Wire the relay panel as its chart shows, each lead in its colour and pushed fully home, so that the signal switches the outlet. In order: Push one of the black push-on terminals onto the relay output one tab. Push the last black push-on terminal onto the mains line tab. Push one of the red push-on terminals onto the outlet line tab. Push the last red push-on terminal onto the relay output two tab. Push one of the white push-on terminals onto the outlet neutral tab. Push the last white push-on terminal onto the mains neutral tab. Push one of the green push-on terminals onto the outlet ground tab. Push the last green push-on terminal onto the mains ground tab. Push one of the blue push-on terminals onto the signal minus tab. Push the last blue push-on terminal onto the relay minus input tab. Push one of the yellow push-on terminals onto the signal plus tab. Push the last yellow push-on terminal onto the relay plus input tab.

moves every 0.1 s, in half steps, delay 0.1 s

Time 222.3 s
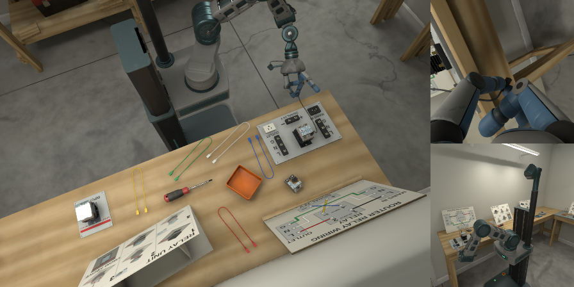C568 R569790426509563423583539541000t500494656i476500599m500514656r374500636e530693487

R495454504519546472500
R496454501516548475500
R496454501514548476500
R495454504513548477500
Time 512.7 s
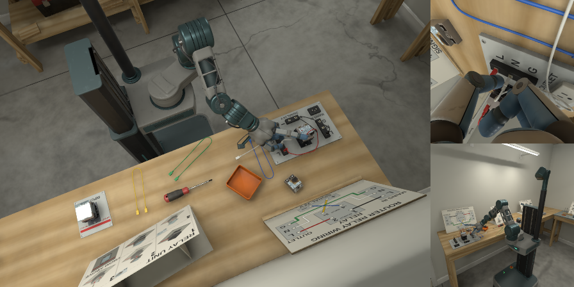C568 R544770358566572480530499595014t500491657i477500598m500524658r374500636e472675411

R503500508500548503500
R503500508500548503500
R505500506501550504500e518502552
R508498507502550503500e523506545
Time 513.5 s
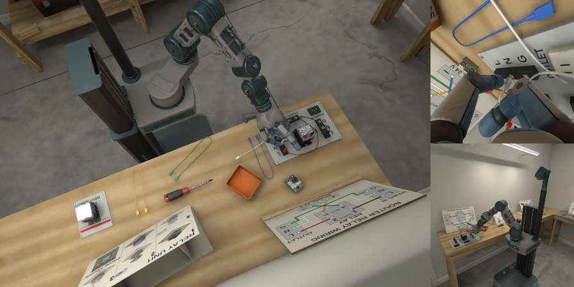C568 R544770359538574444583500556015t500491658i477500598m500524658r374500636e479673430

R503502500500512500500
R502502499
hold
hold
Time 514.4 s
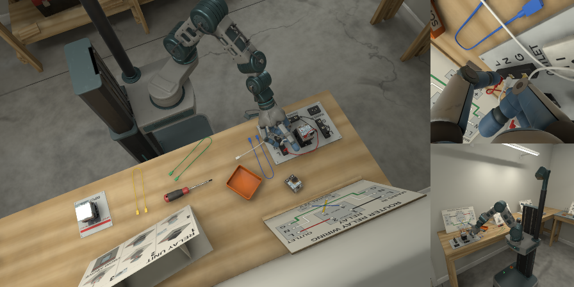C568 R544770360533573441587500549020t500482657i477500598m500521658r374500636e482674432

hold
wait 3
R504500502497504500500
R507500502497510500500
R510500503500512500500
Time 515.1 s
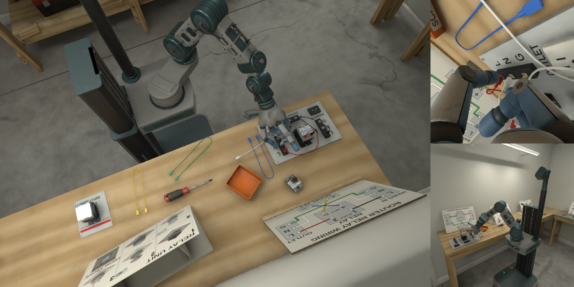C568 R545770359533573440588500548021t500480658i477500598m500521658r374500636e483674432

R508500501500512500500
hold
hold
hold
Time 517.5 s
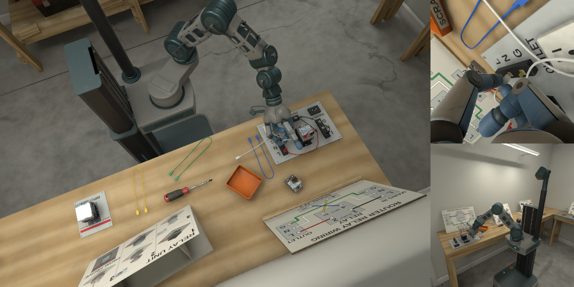C568 R547771360522571433591510541001t500487658i477500598m500508654r374500636e490678435

R498518501501500502500t500510497
Rt500514495
hold
hold
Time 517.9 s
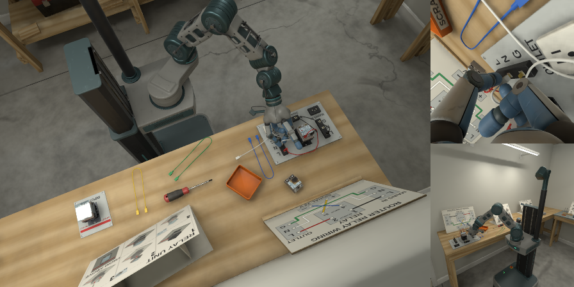C568 R547771360522570432591510540000t500487660i477500598m500506653r374500636e490678435

hold
R504520505494498512500
R505522506491498520500
R505526506492500516500
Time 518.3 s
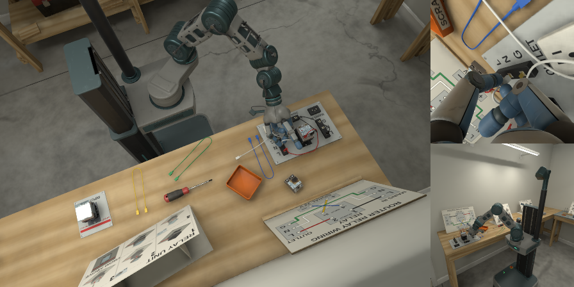C568 R547771360521569431590514540000t500488660i477500598m500507653r374500636e492679435

R502528503t500505496
R500528500t500506494
R500526500
Rt500512492
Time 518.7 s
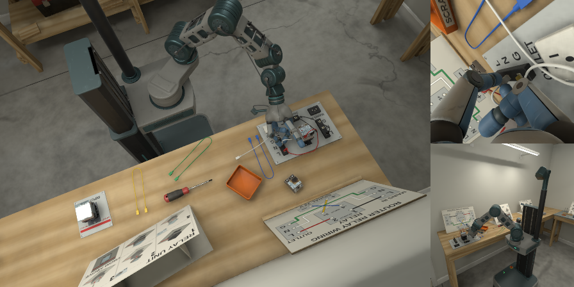C568 R547773360516567428589521539002t500486659i477500598m500507653r374500636e495682436

Rt500518490
R497508500t500519491
R498498501
R498498501
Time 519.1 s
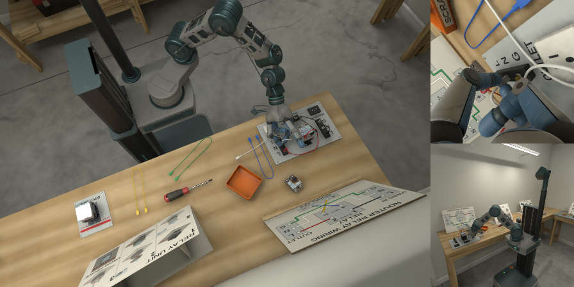C568 R547772360516567428589521539001t500487657i477500598m500507653r374500636e495682436

hold
hold
R501498502
R501496502
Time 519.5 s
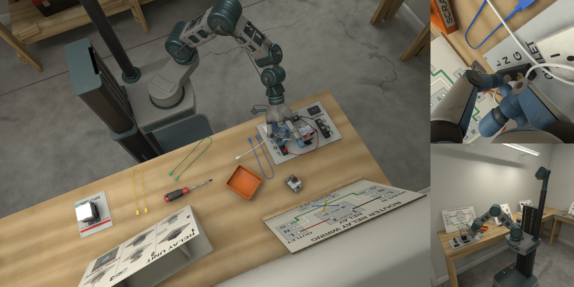C568 R547772360516568428589521540000t500489657i477500598m500508654r374500636e495681436

R501494502
R501496502
R500500500
Rt500501501
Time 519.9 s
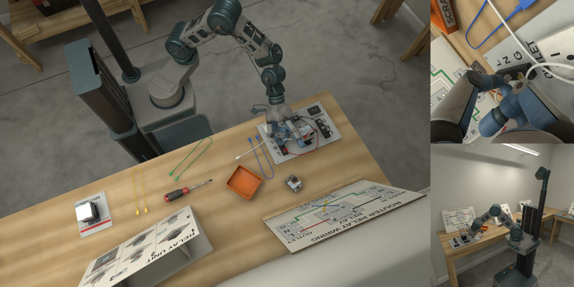C568 R547772360516568429589521540000t500490657i477500598m500510655r374500636e494681436

R501502502
Rt500502502
Rt500505499
Rt500508496
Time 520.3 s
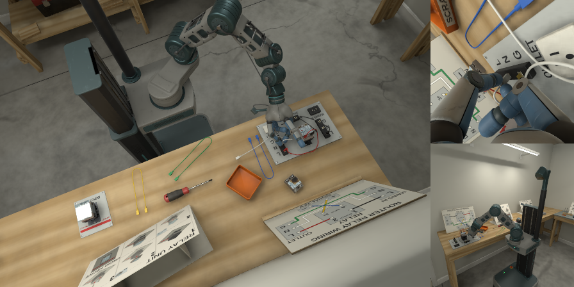C568 R547772361516568429589521540001t500487660i477500598m500508654r374500636e494681436

Rt500510493
Rt500491499m500506500
Rt500491499
Rt500491499m500506500
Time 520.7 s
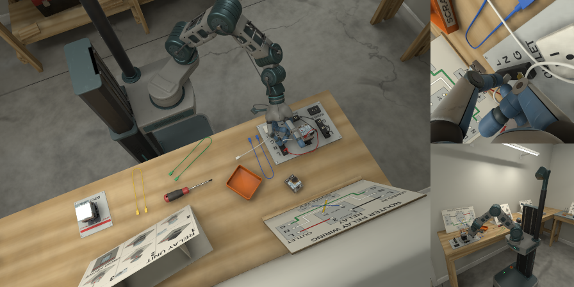C568 R547772361516568429589521540002t500487658i477500598m500508654r374500636e494681436

R499500498t500490501m500509502
Rt500497501m500505503
Rt500501500m500502503
Rt500504499m500499502
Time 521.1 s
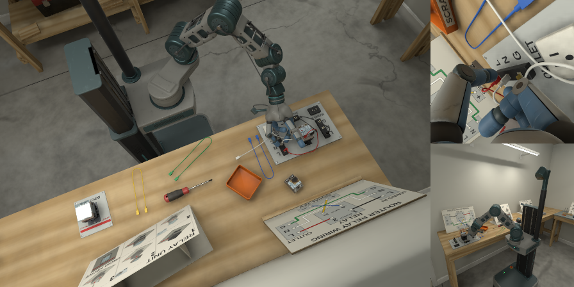C568 R547772361516568429589521540022t500475659i477500598m500517655r374500636e495681436

hold
Rt500502499
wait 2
R498498501t500489491i542500556m500515489r502500502
R498496504t500487476i622500557m500518470
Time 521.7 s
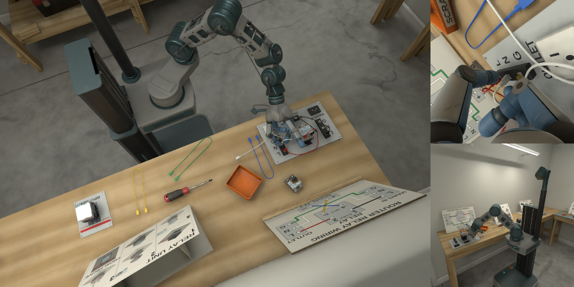C568 R547772361516568429589521540017t500480658i477500598m500516657r374500636e494681436

R497488510t500488472i645500530
R494482515t500496480m500507480
R487498528508502504500t500505491m500497493
R476496544512504506500t500509497m500491498
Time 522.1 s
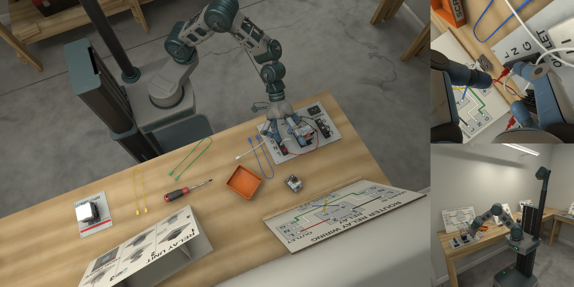C568 R548765360518566427590520539045t500468630i541500666m500531630r376500638e492678437

R480476549519510498500t500513499m500487499
R478456533525518490500t500502498m500497498
R469434548538526487500t500505496i544500478m500492494r504500504
R464426531540534486500t500508493i517500489m500487489r506500505
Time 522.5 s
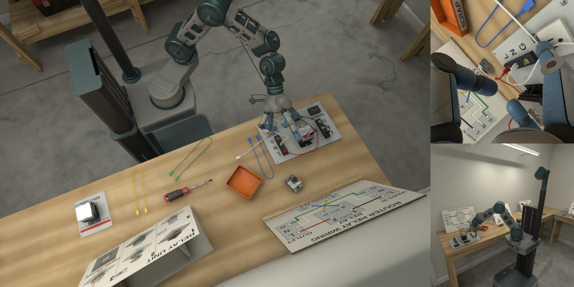C568 R543759367514574434593514535023t500479628i598500657m500521628r376500638e484672441

R460442498540540486500t500512492i498500501m500484487r507500506
R449462481536544487500t500501503i506500494m500500504r497500498
R439484465530550489500t500499503i506500495m500502506r497500498
R433500451527554492500t500496506i508500493m500508510r495500495
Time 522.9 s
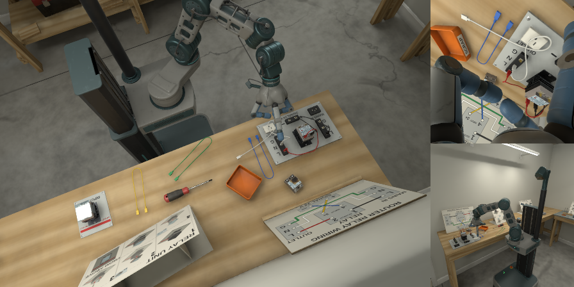C568 R534747370507588452599497510003t500487622i616500645m500509618r381500643e476666440

R430510444522556493500
R429510446521556494500e506510457
R430510448519556498500
R430510448517556499500
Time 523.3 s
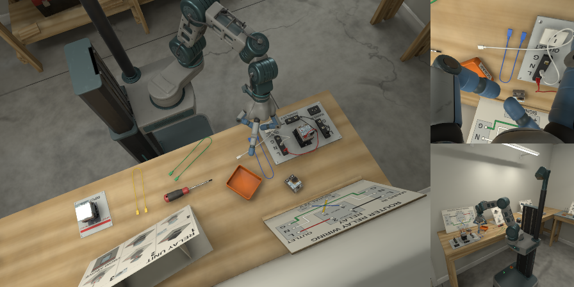C568 R519748360496594467595493470014t500483628i623500638m500516627r376500638e476667432

R433510448513552500500
R439510452511548501500
R454508465510536503500
R471506477505524503500
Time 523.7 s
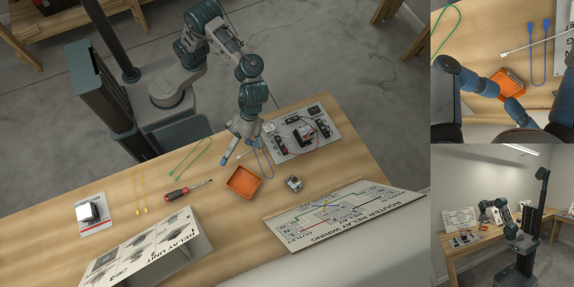C568 R505750350487597480576498436015t500483628i624500638m500517627r376500638e479669421

R487502490501512502500
hold
hold
Ri494500505r495500495
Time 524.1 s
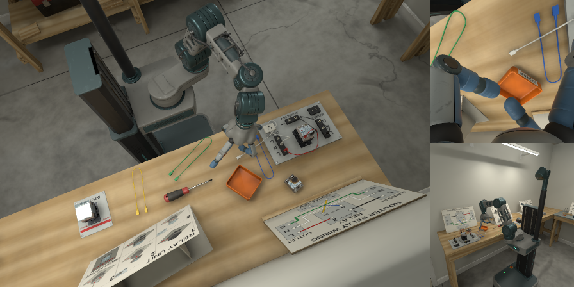C568 R501751347484597485568500427015t500483628i624500638m500517627r376500638e480669417

Ri486500511
hold
Ri486500510
Ri485500509
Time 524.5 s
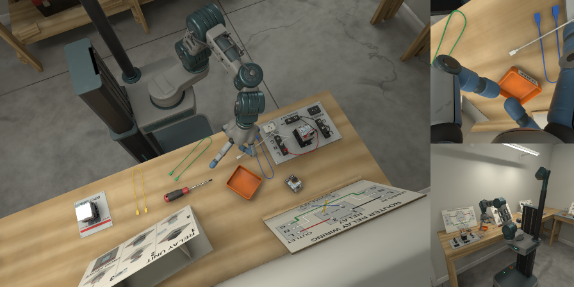C568 R501751347484597485569500427015t500483628i612500647m500517627r372500634e480669417

Ri485500508
Ri484500508
Ri484500507
Ri484500506
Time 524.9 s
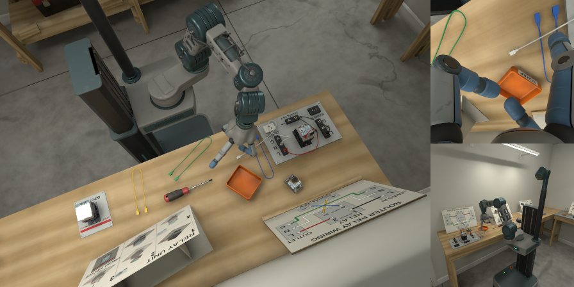C568 R501751347484597485569500427015t500483628i595500657m500517627r371500633e480669417

Ri484500505
Ri483500504
Ri483500504
Ri483500503
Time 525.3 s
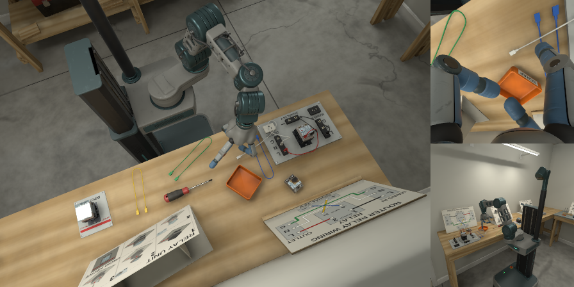C568 R501751347484597485569500427015t500483628i576500663m500517627r371500633e480669417

R499504498i483500502
R499508498i483500501
R498512497i483500500
R498514497i483500499
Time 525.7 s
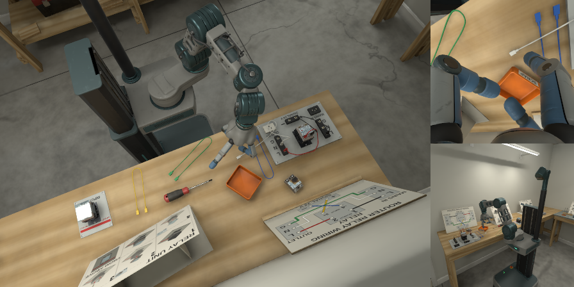C568 R501752346483597485569500427015t500483628i557500665m500517627r371500633e480670417

R499520496i483500499
R498528494i483500498
R497534492i484500497
R495536491i484500496
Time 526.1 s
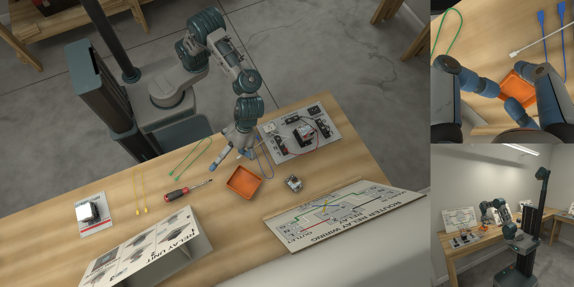C568 R500757345483597485569500427015t500483628i537500664m500517627r371500633e480671415

R495536491i484500495
R495536494i484500495
R497534492i485500494
R497536492i485500493
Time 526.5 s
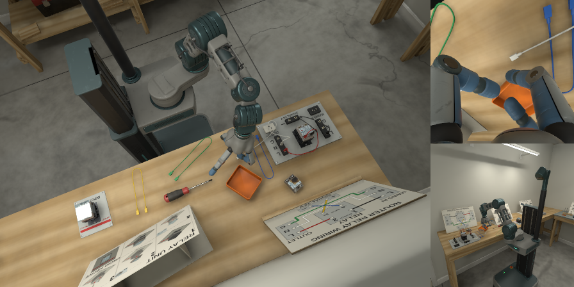C568 R499765344483597485569500427015t500483628i518500659m500517627r371500633e481672412

R497532492i485500493
R496522495i486500492
R498514497i486500491
R498512497i487500491
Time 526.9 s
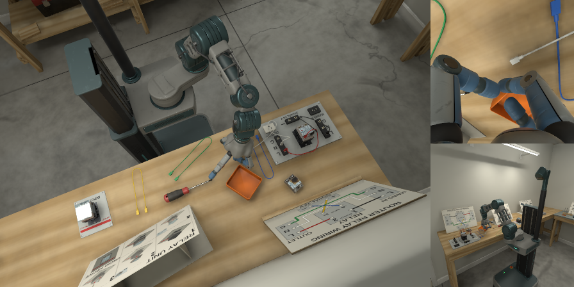C568 R499771342483597485569500427015t500483628i502500651m500517627r371500633e482674409

R498510497i487500490
R499506498i488500489
Ri489500489
Ri491500490
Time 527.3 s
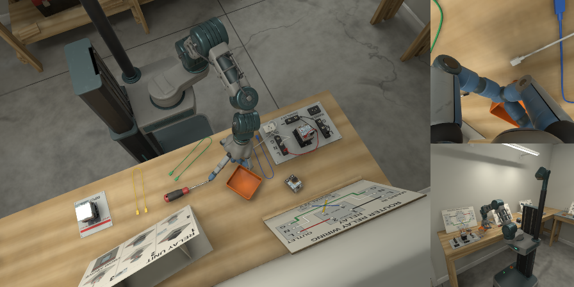C568 R498773342484597485569500427015t500483628i487500640m500517627r371500633e482675408

Ri493500491
Ri494500492
Ri496500493
Ri497500493
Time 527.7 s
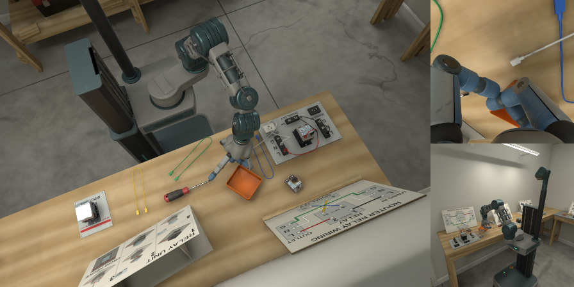C568 R499773342484597485569500427016t500483628i480500631m500517628r371500633e482675408

Ri497500494
Ri498500494
R501500502i498500494
R504506505500502500500i499500494
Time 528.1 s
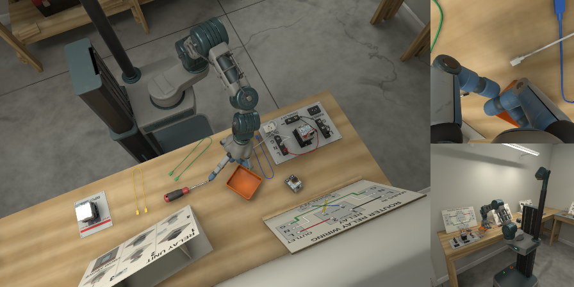C568 R499772342484597485569500427016t500483628i478500624m500517628r371500633e482675408

R505514509500504500500i499500494
R510528515500506500500i499500494
R513538520500508500500i499500494
R515544522500506500500i499500494
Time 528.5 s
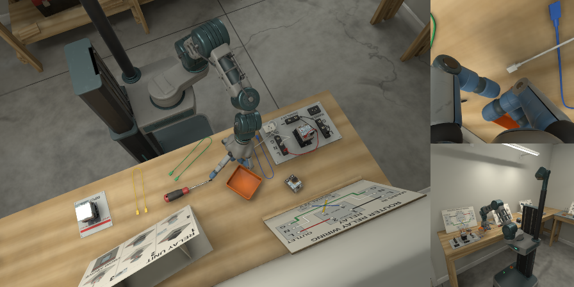C568 R500777344483597485566500425016t500483628i476500617m500517628r371500633e483676408

R512542518500506500500i499500494
R507534512i500500494
R502526506i500500495e502514499
R500518503i500500495
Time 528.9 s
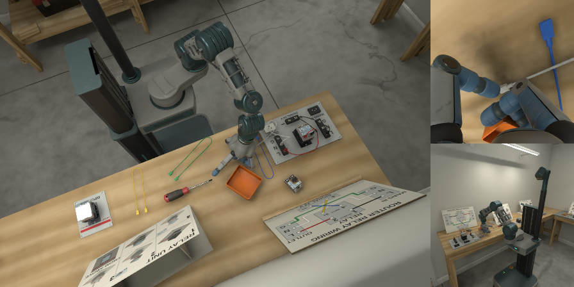C568 R502785347482597486563500423016t500483628i475500610m500517628r371500633e486679407

R500510500i500500495
R502506499i500500495
Ri500500495
Ri501500495
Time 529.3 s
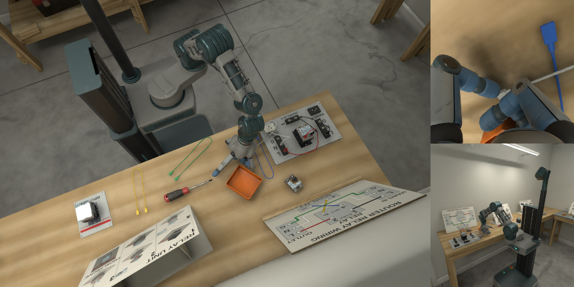C568 R502787348482597486563500423015t500483627i476500604m500517627r371500633e486680407

Ri501500495
hold
Rr498500498
hold
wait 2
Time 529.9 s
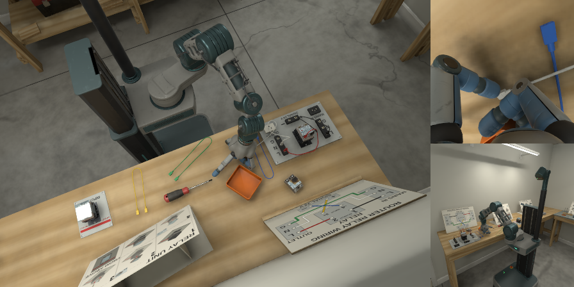C568 R502787348482597486563500423015t500483627i476500599m500517627r370500632e486680407

Rt500503502m500498501r499500499
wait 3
Rm500499500
hold
hold
Rt500499501
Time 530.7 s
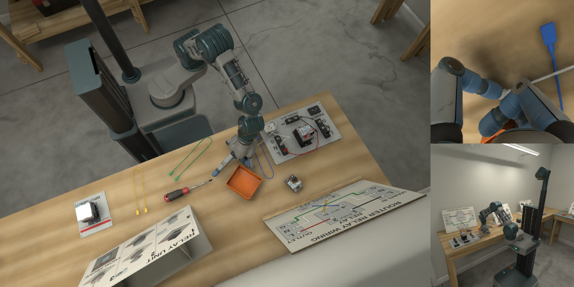C568 R502787348482597486563500423009t500486628i476500599m500514628r369500631e486680407

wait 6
R500500500
R500498500
R500492500t500500501
R500486500t500501501
R499478498
R499472498
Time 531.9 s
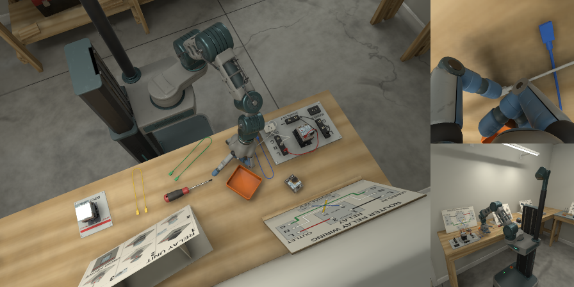C568 R502785348482597486563500423009t500487629i476500599m500514628r369500631e486680408

R500468500
R501470502
R500476500
R500486500
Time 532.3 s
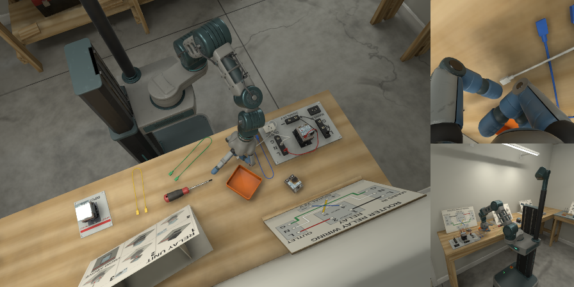C568 R502778348483597486563500423008t500487630i476500599m500514628r369500631e484677410

R500492500
hold
hold
hold
R489494480t500496498i542500556m500503500r507500507
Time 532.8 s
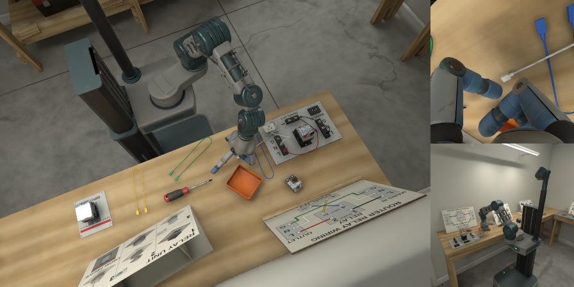C568 R502777348482597486563500423008t500487630i476500599m500514628r369500631e484676410

R481486467i622500557
R485490471i636500537r506500506
Ri613500498
Ri568500474
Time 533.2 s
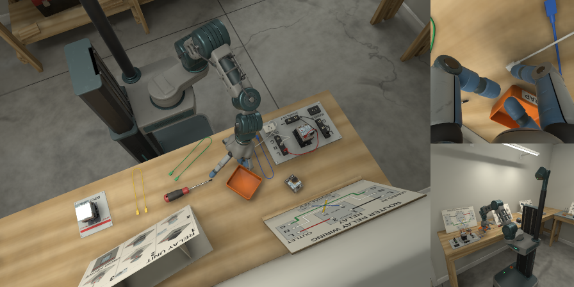C568 R499774343483598486563500423015t500483628i579500662m500517628r375500637e483676408

R501502502i528500482
Ri513500490
hold
hold
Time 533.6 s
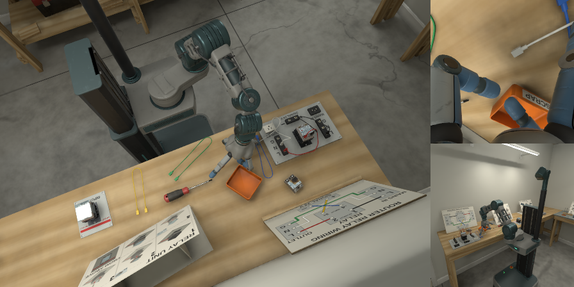C568 R499775343482597486563500423015t500483628i622500640m500517628r376500638e483676408

Ri493500506r498500498
Ri486500511
Rr498500498
Ri486500510
